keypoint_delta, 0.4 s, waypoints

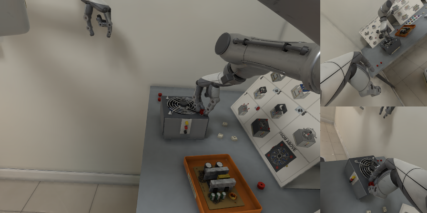R 163 328 563, -2 100 2, -57 -2 82, 9, tips 16 37 133, 26 63 135, 7 62 134, -11 45 63. L -226 165 831, 0 100 0, -100 0 9, 31, tips 13 -18 134, 16 -84 136, 7 -47 80, -11 -43 71. Base. Camera 438, 3 50 86, 100 -7 0

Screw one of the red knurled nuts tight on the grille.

R494500498486500510530500500t500509498i499494498m500497499r499502497 L501500500504500500495500501t500500500i500500500m500500500r500500500 B500500500
